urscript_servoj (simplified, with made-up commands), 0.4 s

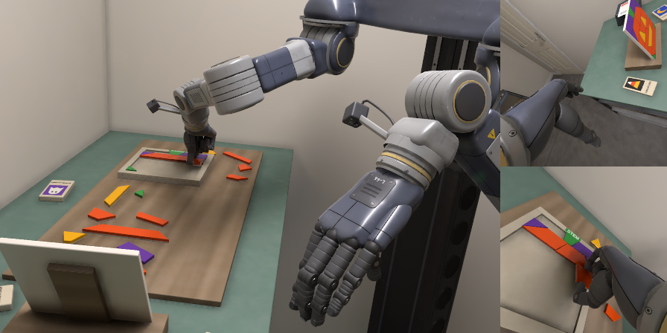R joints -9 79 113 107 -99 -43 45, 225 -512 36, 0 2 -100, -68 -73 -1, 18, tips 18 24 107, 17 69 108, 6 45 62, -11 43 56, -22 42 51. L joints 52 55 -49 105 40 -98 20, 517 278 198, 0 0 -100, -100 0 0, 96, tips 15 12 123, 21 -106 124, 4 -106 125, -13 -107 122, -28 -104 102. Torso joints 621. Base. Camera 911 596 517, -58 -73 -35, -80 60 7
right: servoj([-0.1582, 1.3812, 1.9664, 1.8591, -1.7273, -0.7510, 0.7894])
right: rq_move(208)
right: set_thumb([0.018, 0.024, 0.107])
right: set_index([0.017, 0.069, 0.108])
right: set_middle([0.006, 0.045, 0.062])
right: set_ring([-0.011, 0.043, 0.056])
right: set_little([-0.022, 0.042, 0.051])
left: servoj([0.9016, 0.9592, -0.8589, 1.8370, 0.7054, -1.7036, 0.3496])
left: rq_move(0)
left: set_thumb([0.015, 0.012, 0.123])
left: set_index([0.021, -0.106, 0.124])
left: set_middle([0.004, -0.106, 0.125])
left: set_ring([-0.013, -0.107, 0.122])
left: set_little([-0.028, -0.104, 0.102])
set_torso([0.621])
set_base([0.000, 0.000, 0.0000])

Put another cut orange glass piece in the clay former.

right: servoj([-0.1538, 1.3695, 1.9782, 1.8568, -1.7100, -0.7397, 0.7826])
right: rq_move(247)
right: set_thumb([0.017, 0.030, 0.104])
right: set_index([0.018, 0.063, 0.105])
right: set_middle([0.006, 0.044, 0.063])
right: set_little([-0.022, 0.041, 0.051])
